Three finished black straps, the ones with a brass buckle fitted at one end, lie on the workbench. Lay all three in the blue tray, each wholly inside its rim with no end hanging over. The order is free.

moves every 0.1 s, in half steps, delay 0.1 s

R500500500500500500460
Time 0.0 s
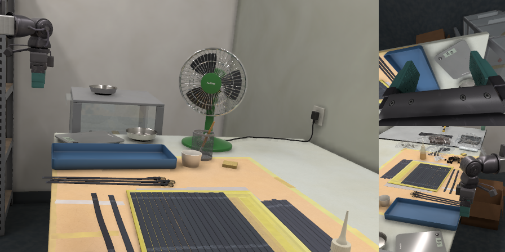C512 R375549605500600500471500596094e359501586

R510500489500500500460
R528500473500500500460
R546500454500502500500
R562500438
R571500429500502500460
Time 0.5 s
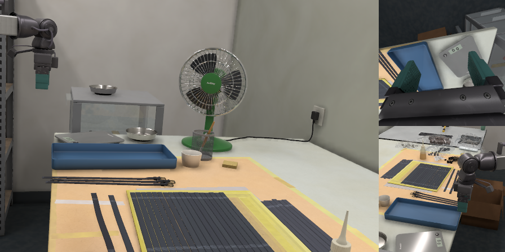C512 R382549598500600500471500596084e363501581

R575500425500502500460
R575500425500504500462
R574500427
R574500427
R575500425498502499500
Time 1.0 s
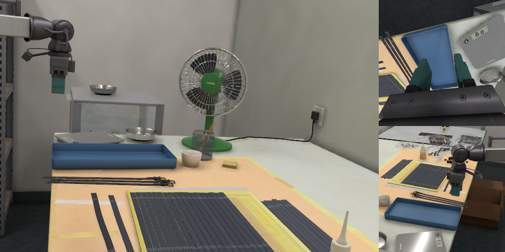C512 R402549578499600501473499596039e381501564

R575500425
R574500427499502497500
R574500427501504498500
R572500427
R575500425500502500500
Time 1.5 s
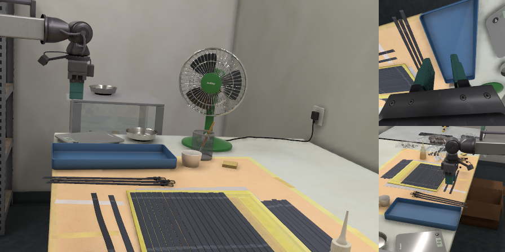C512 R422549559500600501476499597033e398501548

R574500427498502499500
R574500427
R575500425498502499500
R568500432500504500500
R562500438
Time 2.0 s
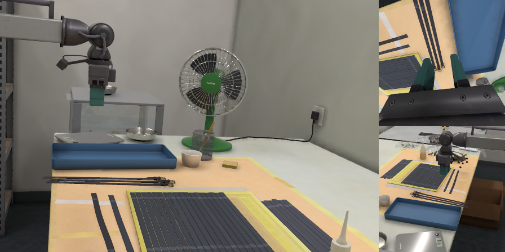C512 R441549539500600500477500597033e416501531

R550500451
R534500465
R519500479
hold
R503500499
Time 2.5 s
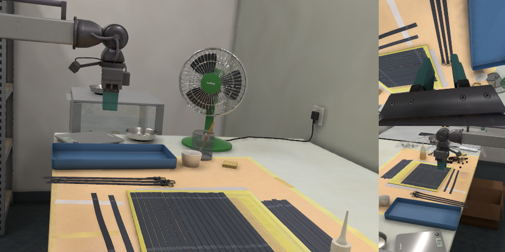C512 R451549529500600500478500598033e427501521

hold
hold
R500504500
R500512500e497512501
R500522500e497522501
R500534500e497534501
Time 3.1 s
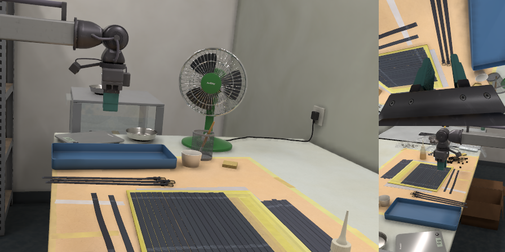C512 R451550529500600500478500598033e428502521

R500546500e497542501
R500556500e497546501
R500560500e497546501
R500558500e498544499
R500560500e498544499
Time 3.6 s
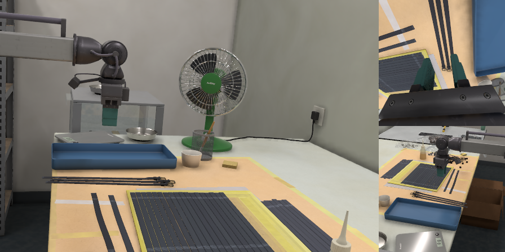C512 R451561529500600500478500598033e427512521

R500558500e498544499
R500558500e497546501
R500560500e497546501
R500558500e498546499
R500560500e498544499
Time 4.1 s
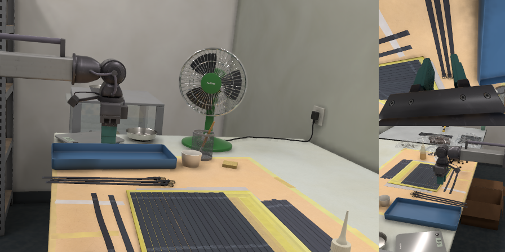C512 R451574529500600500478500598033e427525521

R500558500e498544499
R500558500e498544499
R500558500e498546499
R500558500e498544499
R500558500e498544499
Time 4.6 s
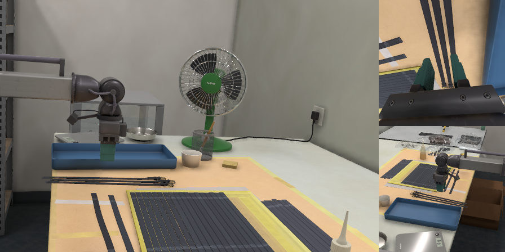C512 R451586529500600500478500598033e427538521

R500554500e498546499
R500546500e498546499
R500530500e498530499
R500512500e498512499
hold
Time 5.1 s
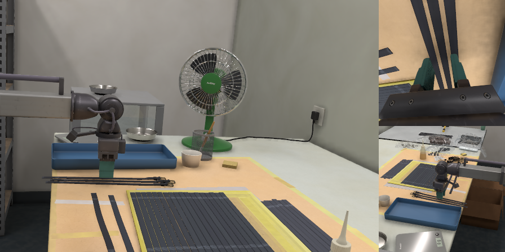C512 R451598529500600500478500598033e427549521

hold
R504500506500502500500
R510500509
R508500509
hold
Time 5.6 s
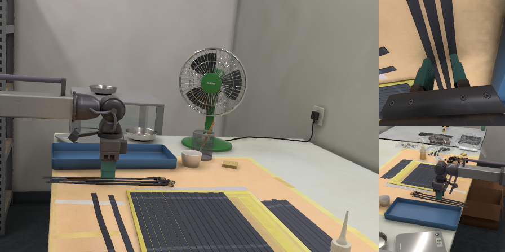C512 R452598530500600500479500598033e428549522

hold
hold
R500504500
R500514500e498514499
R500524500e498524499
R500524500e498524499
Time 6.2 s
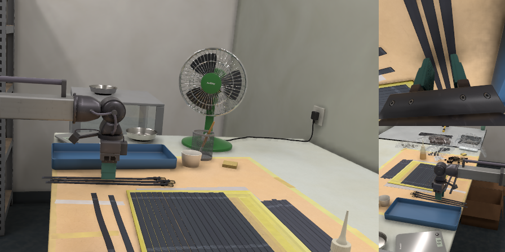C512 R452600530500600500479500598033e429550523

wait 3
R500500500
hold
hold
R500502500
R500504500
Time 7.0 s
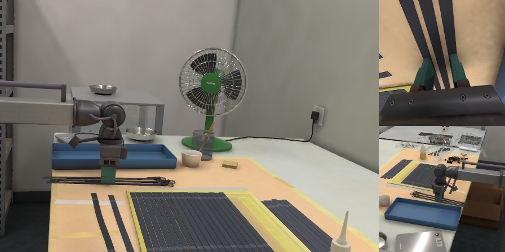C512 R452602530500600500479500598033e429553523

hold
hold
hold
R500504500500500500529
hold
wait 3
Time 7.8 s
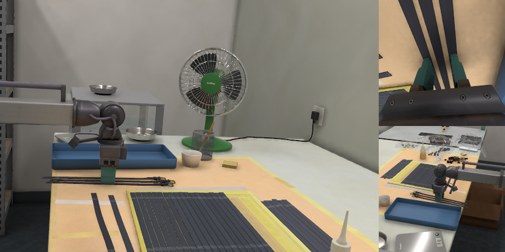C512 R452602530500600500479500598037e429554523

hold
hold
hold
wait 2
R502500501
R502496501
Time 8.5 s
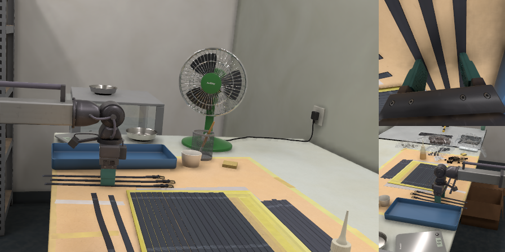C512 R452602530500600500479500598061e429554523

R502490501
hold
hold
hold
hold
R500500500500500500464
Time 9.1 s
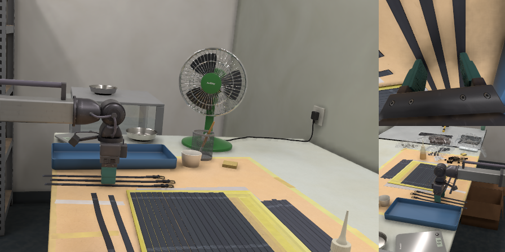C512 R452601530500600500479500598062e429552523

hold
R501500498
hold
hold
hold
hold
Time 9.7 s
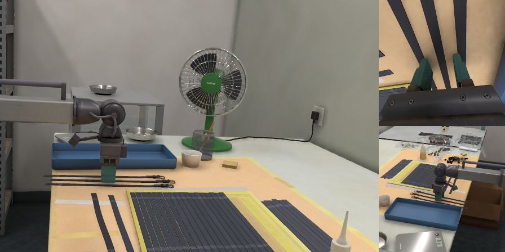C512 R453601530500600500479500598036e429552523

hold
hold
hold
R500502500
R500508500
R500512500
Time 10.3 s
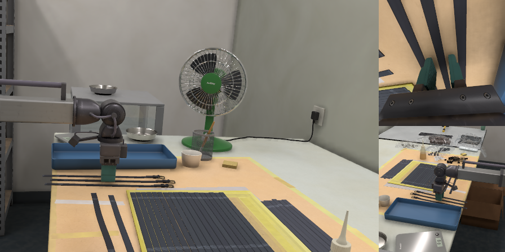C512 R453601530500600500479500598026e429552523

hold
hold
hold
R500500500500500500497
R500500500500500500496
hold
